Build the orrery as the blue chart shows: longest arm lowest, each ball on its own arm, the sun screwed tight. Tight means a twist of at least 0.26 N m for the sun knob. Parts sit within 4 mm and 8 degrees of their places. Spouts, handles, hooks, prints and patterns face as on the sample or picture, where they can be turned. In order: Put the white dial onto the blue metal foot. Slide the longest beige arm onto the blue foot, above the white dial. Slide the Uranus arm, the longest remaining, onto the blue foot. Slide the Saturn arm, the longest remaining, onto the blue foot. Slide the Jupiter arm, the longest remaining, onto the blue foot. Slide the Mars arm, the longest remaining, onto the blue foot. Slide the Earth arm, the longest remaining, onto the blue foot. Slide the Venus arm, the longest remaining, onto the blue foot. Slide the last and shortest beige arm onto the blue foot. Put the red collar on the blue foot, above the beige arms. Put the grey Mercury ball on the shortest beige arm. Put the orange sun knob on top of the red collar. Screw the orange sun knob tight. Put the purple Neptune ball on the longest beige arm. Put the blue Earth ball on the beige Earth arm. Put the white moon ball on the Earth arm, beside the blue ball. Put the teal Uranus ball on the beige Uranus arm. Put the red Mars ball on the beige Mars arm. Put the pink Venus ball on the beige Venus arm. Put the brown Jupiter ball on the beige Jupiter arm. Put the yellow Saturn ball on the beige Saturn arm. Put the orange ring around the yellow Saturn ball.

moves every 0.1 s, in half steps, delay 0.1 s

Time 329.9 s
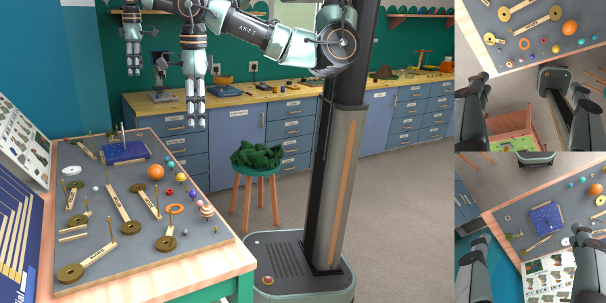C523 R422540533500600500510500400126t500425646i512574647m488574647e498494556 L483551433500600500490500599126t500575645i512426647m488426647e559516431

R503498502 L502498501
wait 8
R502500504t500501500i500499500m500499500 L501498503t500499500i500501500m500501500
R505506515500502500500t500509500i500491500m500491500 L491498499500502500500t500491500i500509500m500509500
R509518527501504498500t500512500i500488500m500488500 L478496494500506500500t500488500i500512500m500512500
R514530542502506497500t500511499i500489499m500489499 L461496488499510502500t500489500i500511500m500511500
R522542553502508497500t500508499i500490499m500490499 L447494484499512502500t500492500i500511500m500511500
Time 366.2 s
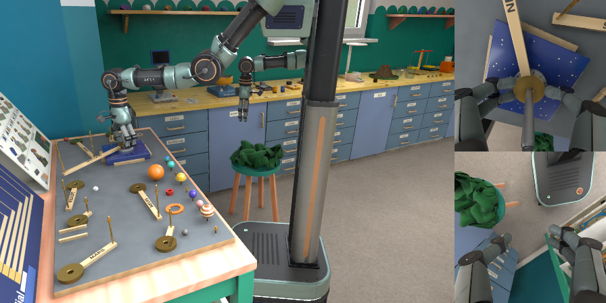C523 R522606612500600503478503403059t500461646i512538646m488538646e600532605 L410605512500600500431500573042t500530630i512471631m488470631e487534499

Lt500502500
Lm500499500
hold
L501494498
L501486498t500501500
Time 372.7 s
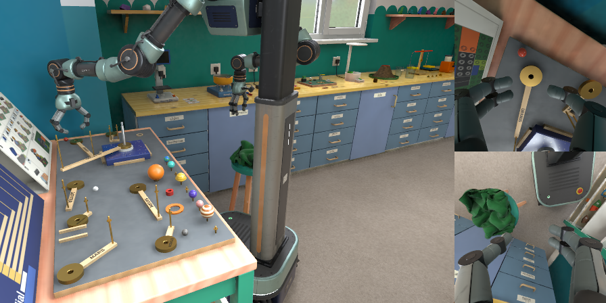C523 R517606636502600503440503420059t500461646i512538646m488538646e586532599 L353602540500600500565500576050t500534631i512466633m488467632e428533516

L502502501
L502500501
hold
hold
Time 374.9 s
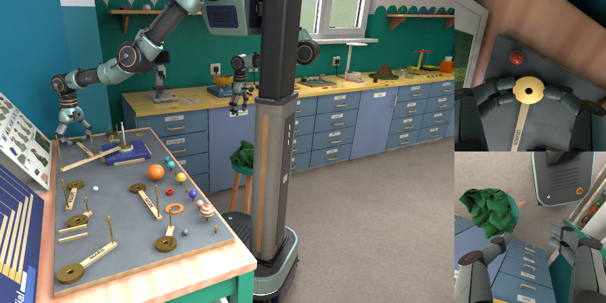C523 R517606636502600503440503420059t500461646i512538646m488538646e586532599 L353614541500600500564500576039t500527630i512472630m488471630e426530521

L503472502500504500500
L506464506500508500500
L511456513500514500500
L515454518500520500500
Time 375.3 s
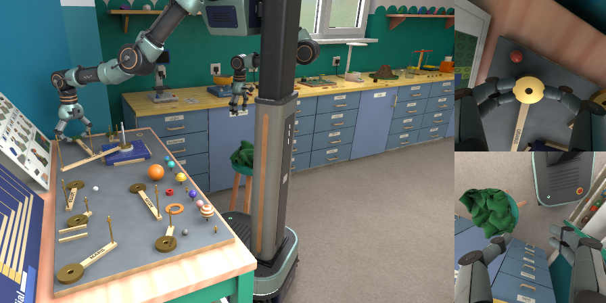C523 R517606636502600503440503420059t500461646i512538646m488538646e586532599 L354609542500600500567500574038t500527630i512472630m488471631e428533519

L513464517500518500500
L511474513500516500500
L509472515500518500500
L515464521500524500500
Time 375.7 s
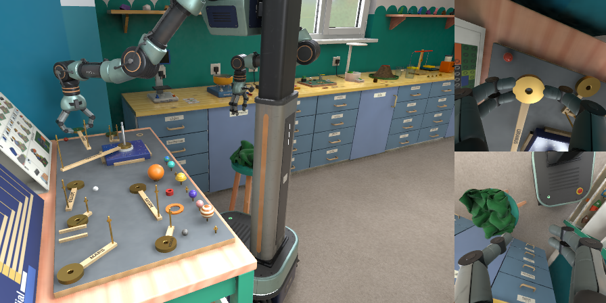C523 R517606636502600503440503420059t500461646i512538646m488538646e586532599 L356603545500600500575500566038t500527630i512472630m488471631e430534518

L522448530500532500500
L528434538500542500500
L533422546500550500500
L534420549500554500500
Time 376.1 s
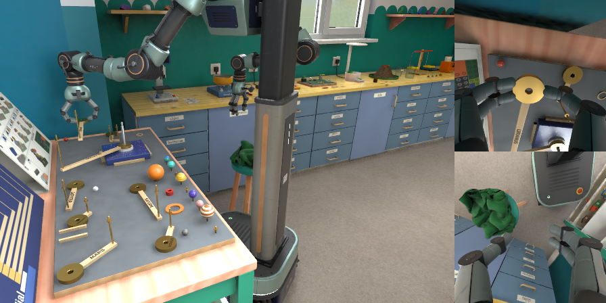C523 R517606636502600503440503420059t500461646i512538646m488538646e586532599 L359593550499600500588500548038t500527630i512472630m488471631e433536520

L529428544498548499500
L523444535499538497500
L517462522501526498500
L511474513500518500500
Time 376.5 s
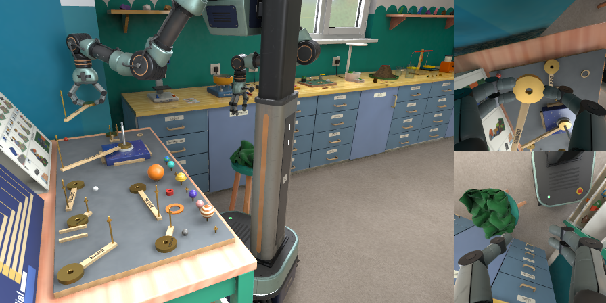C523 R517606636502600503440503420059t500461646i512538646m488538646e586532599 L365578560500600500599500514038t500527630i512472630m488471631e435537526

hold
L503494502
hold
hold
B499500500
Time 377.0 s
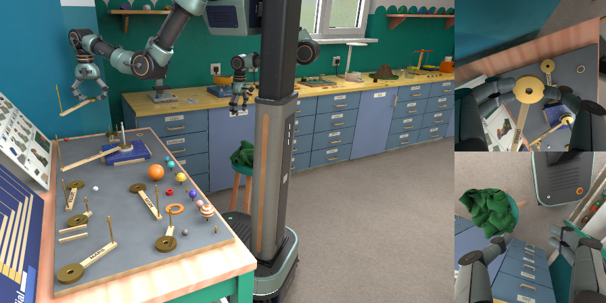C523 R517606636502600503440503420059t500461646i512538646m488538646e586532599 L366577561500600500600500508038t500527630i512472630m488471631e435537526

B494504502
B484510507
B471517512
B460523516
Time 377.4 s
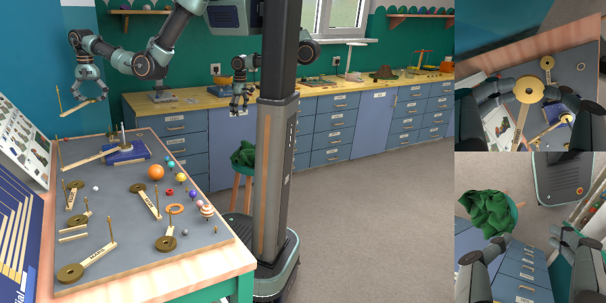C523 R518607631502600503442503419059t500461646i512538646m488538646e589532594 L369577554500600499599500510038t500527630i512472630m488471631e439537519

B451528520
B446531522
B443532523
B444532522
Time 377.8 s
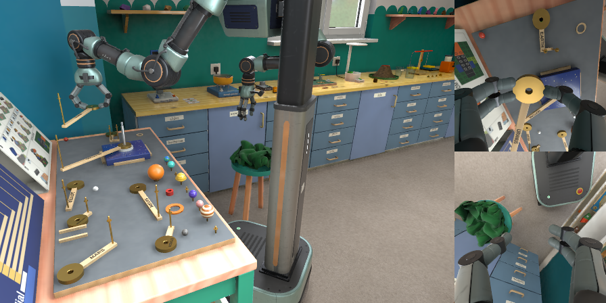C523 R527606611501600503446503416059t500461646i512538646m488538646e596532581 L382576526500600500599500515038t500527630i512472630m488471631e451537500

B447530521
B453527519
B462522516
B473516512
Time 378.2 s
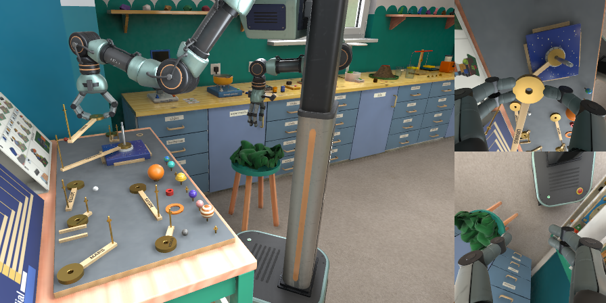C523 R537606589501600504452504413059t500461646i512538646m488538646e610532561 L398576495500600500598500521038t500527630i512472630m488471631e470537470

B485509507
hold
hold
hold
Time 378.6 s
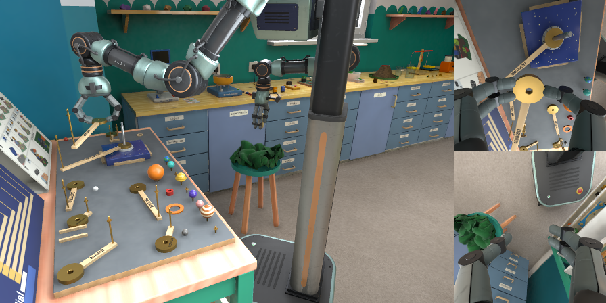C523 R539606586501600503453503412059t500461646i512538646m488538646e612532559 L400576490500600500597500523038t500527630i512472630m488471631e473537466

hold
hold
hold
hold
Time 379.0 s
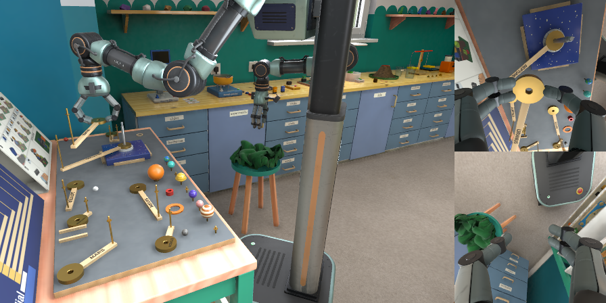C523 R539606586501600503453503412059t500461646i512538646m488538646e612532559 L400577490500600500597500523038t500527630i512472630m488471631e473537466

hold
hold
hold
L504486500500502500500
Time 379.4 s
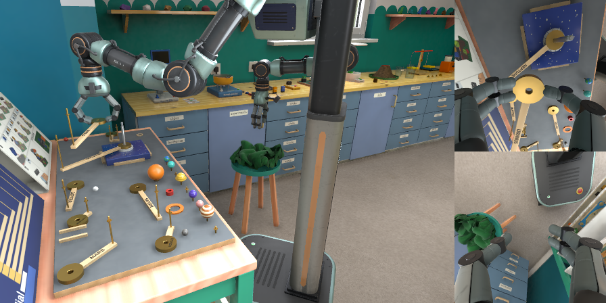C523 R538606586501600503453503412059t500461646i512538646m488538646e612532559 L400577490500600500597500523038t500527630i512472630m488471631e473537466

L505476503500504500500
L509472512500514500500
L511478521500522500500
L511486521500522500500
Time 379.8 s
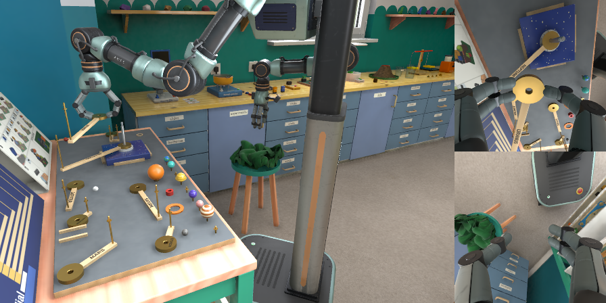C523 R539606586501600503453503412059t500461646i512538646m488538646e612532559 L401573492500600500599500516038t500527630i512472630m488471631e473537466

L510492518500520500500
L513498522500524500500
L516502528500530500500
L522502541500542500500
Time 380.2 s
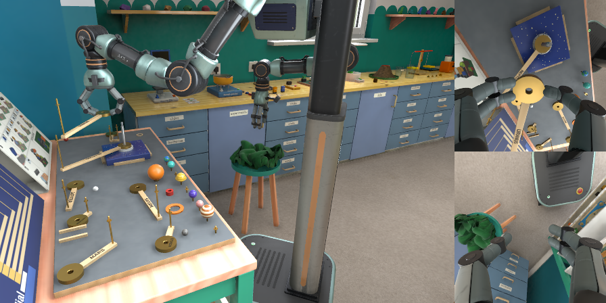C523 R539606586501600503453503412059t500461646i512538646m488538646e612532559 L403572496500600500600500500038t500527630i512472630m488471631e474537470

L525502548500550500500
L523500547500550500500
L518500536500540500500
L513500524500526500500
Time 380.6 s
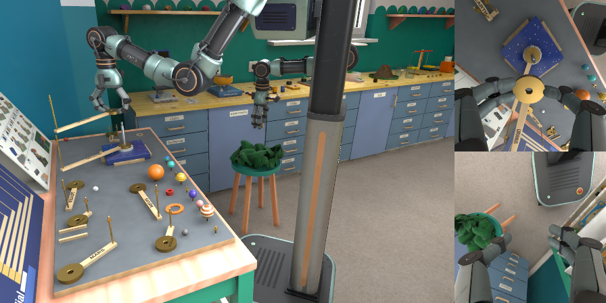C523 R539606586501600503453503412059t500461646i512538646m488538646e612532559 L407573506500600500594500465038t500527630i512472630m488471631e478538479

L509502515500518500500
L510508518500520500500
L511516521500524500500
L511522516500518500500
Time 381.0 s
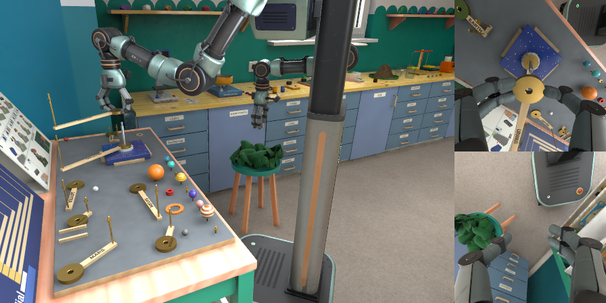C523 R539606586501600503453503412059t500461646i512538646m488538646e612532559 L409574509500600500588500453038t500527630i512472630m488471631e479538481

L506522509502510501500
L503516502
L501508498
L501502498
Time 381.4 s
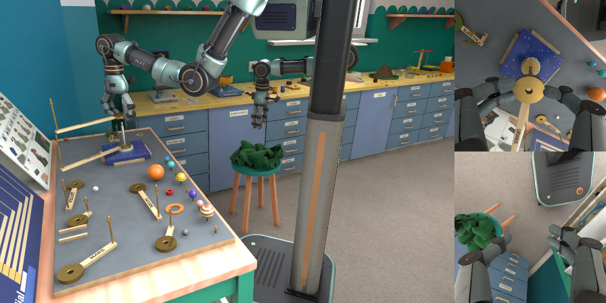C523 R539606586501600503453503412059t500461646i512538646m488538646e612532559 L410579511500600500585500447038t500527630i512472630m488471631e481539482

hold
L503498499
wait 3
L504506500500502500500
L508514502500504500500
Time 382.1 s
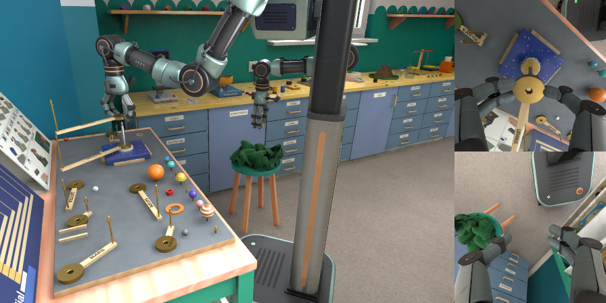C523 R539606586501600503453503412059t500461646i512538646m488538646e612532559 L410579511500600500585500447038t500527630i512472630m488471631e482539482

L509520501
L504522500
L501524498
L501530498
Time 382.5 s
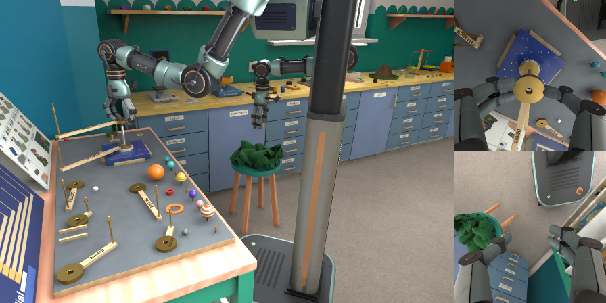C523 R539606586501600503453503412059t500461646i512538646m488538646e612532559 L411583512500600500584500446038t500527630i512472630m488471631e483540482

L501544498
L503560499499500502500
L503570499
L503564499
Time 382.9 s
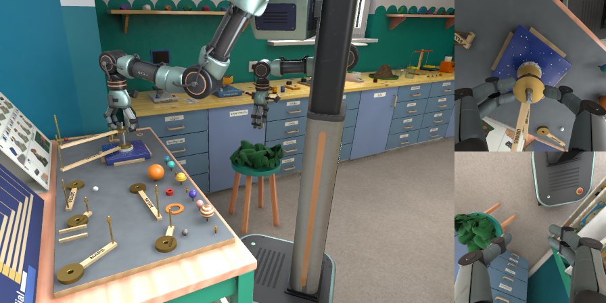C523 R539606586501600503453503412059t500461646i512538646m488538646e612532559 L411593512500600500584500446038t500527630i512472630m488471631e484541481

L501548498
L501526498
L500510500
hold
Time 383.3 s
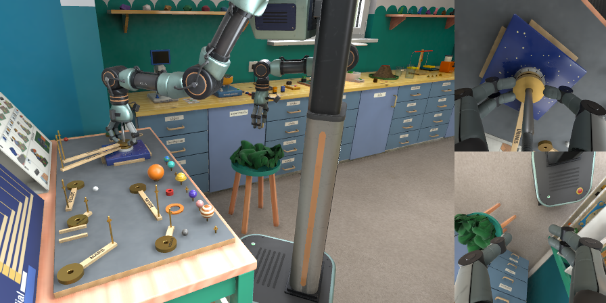C523 R539606586501600503453503412059t500461646i512538646m488538646e612532559 L411604511500600500584500446038t500527630i512472630m488471631e484541481

L503498499
hold
Lt500488494i500509497m500511496
Lt500496498i500503499m500504499
Lt500501500i500499500m500499500
Lt500502500i500498500m500498500
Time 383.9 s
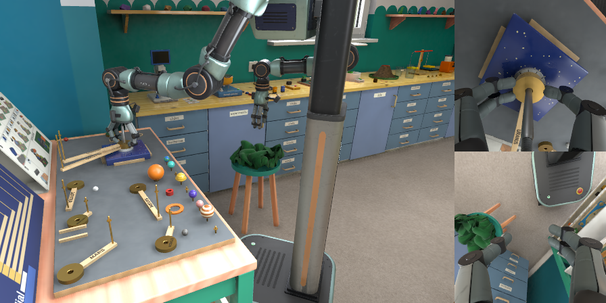C523 R539606586501600503453503412059t500461646i512538646m488538646e612532559 L411604512500600500584500446040t500529630i512471631m488471631e484541481

Lt500503500i500497500m500497500
Lt500502500
hold
Lt500501500
Lt500501500
L500490500t500501500
L501480498t500501500m500501500
L500474496
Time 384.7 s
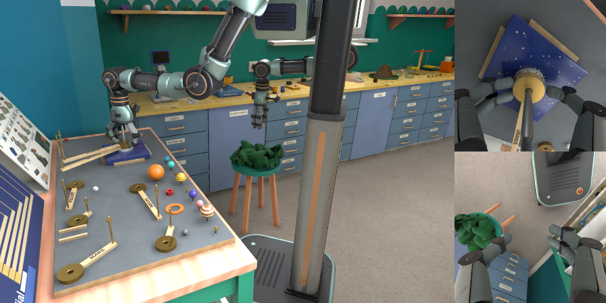C523 R539606586501600503453503412059t500461646i512538646m488538646e612532559 L411604512500600500584500446046t500532630i512468631m488468631e484541481

L499474486500496500500
L493472465500490500500
L488470446500484500500t500502502i500498502m500498502
L487474436500480500500
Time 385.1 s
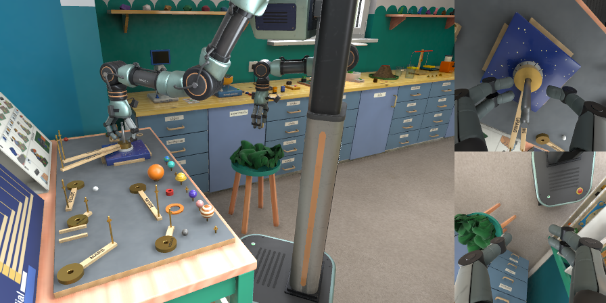C523 R539606586501600503453503412059t500461646i512538646m488538646e612532559 L410598509500600500586500448047t500532630i512468631m488469631e484541479

L488482439501482498500
L490488454501486498500
L494490468500490500500
L495490462500488500500
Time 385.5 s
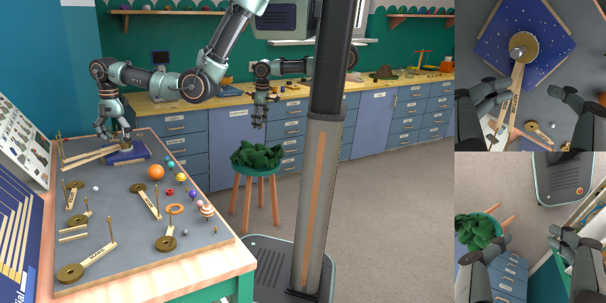C523 R539606586501600503453503412059t500461646i512538646m488538646e612532559 L407594496500600500592500460051t500534632i512466632m488467633e482542469

L496490446500482500500
L500488423500474500500
L509492405500468500500
L525496394500462500500
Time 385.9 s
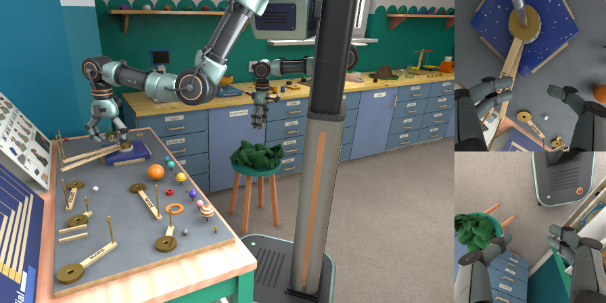C523 R539606586501600503453503412059t500461646i512538646m488538646e612532559 L407593484500600500596500473051t500534632i512466632m488467633e482542457

L542504397500460500500
L560514410500460500500
L572522420500462500500
L584526432500464500500
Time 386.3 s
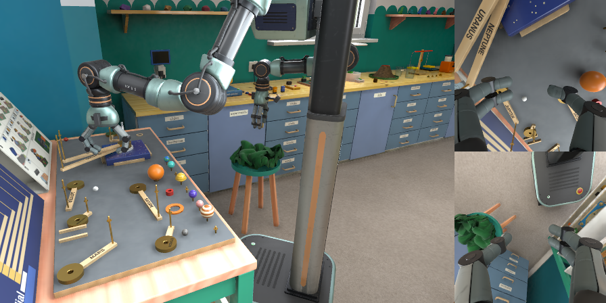C523 R539606586501600503453503412059t500461646i512538646m488538646e612532559 L416595464500600500600500501051t500534632i512466632m488467633e492542435

L589530439500466500500
L581528451500472500500
L568524462500478500500
L550516472500484500500
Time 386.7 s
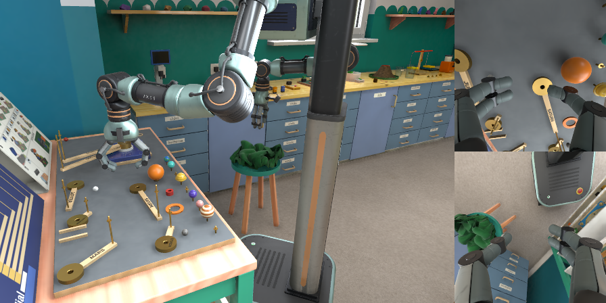C523 R539606586501600503453503412059t500461646i512538646m488538646e612532559 L433600452499600500597501523051t500534632i512466632m488467633e506538418

L531510484501490498500
L513506494501494498500
L504506498
L500504500
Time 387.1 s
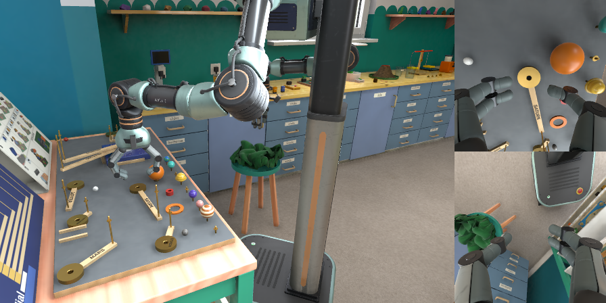C523 R539606586501600503453503412059t500461646i512538646m488538646e612532559 L438603449500600500596500529051t500534632i512466632m488467633e509535415

hold
hold
hold
L500506500
L499516502
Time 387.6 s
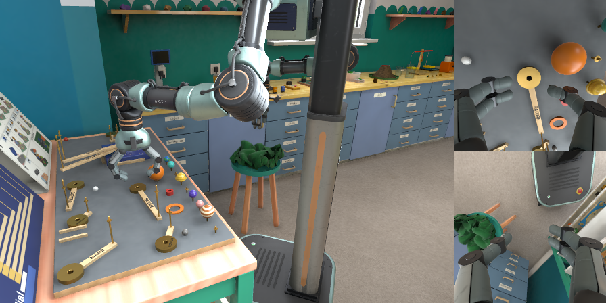C523 R539606586501600503453503412059t500461646i512538646m488538646e612532559 L438603449500600500595500530051t500534632i512466632m488467633e509536415

L499528502
L497536501
L500534500
L500528500499502502500
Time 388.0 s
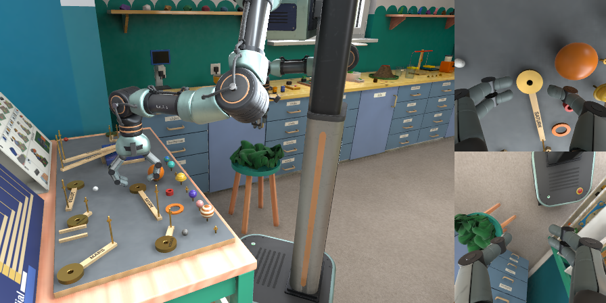C523 R539606586501600503453503412059t500461646i512538646m488538646e612532559 L438609449500600501595500530051t500534632i512466632m488467633e510538418

L502518501
L500512500t500495498i500504498m500504498
L500508500t500488498i500512498m500512498
hold
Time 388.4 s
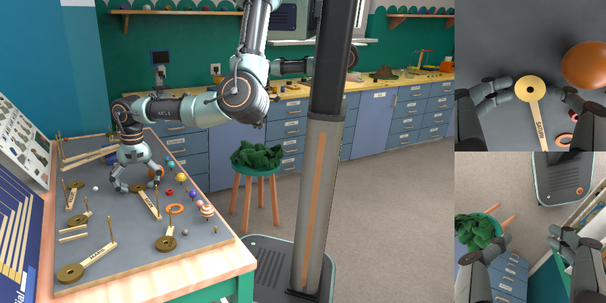C523 R539606586501600503453503412059t500461646i512538646m488538646e612532559 L437614449500600500596500529046t500532631i512469632m488469632e510540421

L502502501t500497499i500501499m500501499
Lt500492497i500503498m500504498
Lt500486494i500508496m500509496
Lt500482492i500513495m500513495
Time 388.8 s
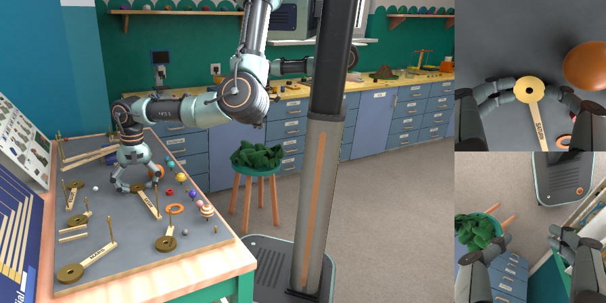C523 R539606586501600503453503412059t500461646i512538646m488538646e612532559 L437614449500600500596500529040t500529630i512471631m488471631e510540421

hold
Lt500484493m500514495
hold
L502494501
L502486501
L499472502
L500456504500502500500
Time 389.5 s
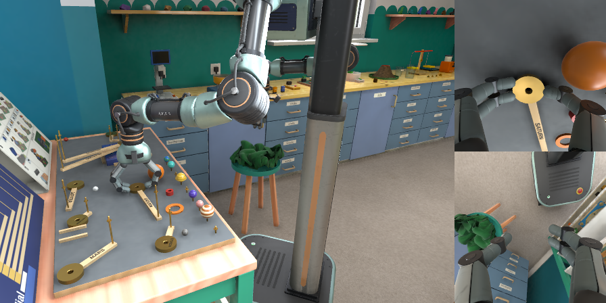C523 R539606586501600503453503412059t500461646i512538646m488538646e612532559 L437613449500600500596500529039t500527630i512472630m488471631e510540421

L496436514500506500500
L491420527500512500500
L482420541500518500500
L480434549498520499500
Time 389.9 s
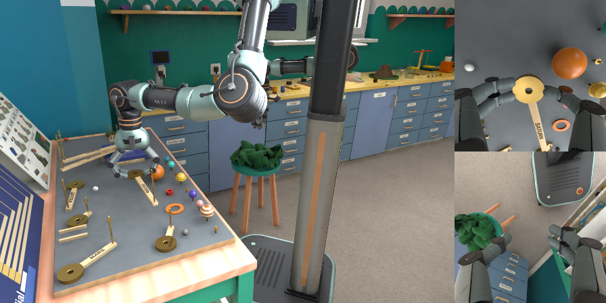C523 R539606586501600503453503412059t500461646i512538646m488538646e612532559 L436599453499600500597501523039t500527630i512472630m488471631e506538419

L483454543498518499500
L486468534500514500500
L491478527500512500500
L489478533501514498500
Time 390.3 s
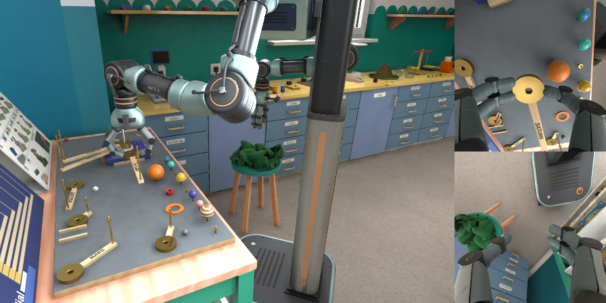C523 R539606586501600503453503412059t500461646i512538646m488538646e612532559 L432591460500600500599500513039t500527630i512472630m488471631e503541424

L482470548500520500500
L474462566500528500500
L465458584500534500500
L460460595500540500500
